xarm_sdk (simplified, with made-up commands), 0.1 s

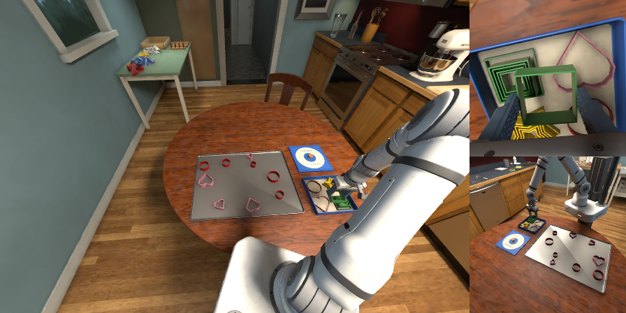R 504 -174 830, 0 0 -100, -28 96 0, 63. Base. Camera -2 176 1517, 62 22 -75, 33 -94 0
arm.set_servo_cartesian([504.0, -173.7, 829.5, 180.0, 0.2, -163.7])
arm.set_gripper_position(486)
base.move(0.0, 0.0, 0.0)

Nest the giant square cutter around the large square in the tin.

arm.set_servo_cartesian([509.8, -212.0, 823.2, 180.2, 0.0, -159.0])
arm.set_gripper_position(459)
base.move(0.2, 0.0, 0.0)
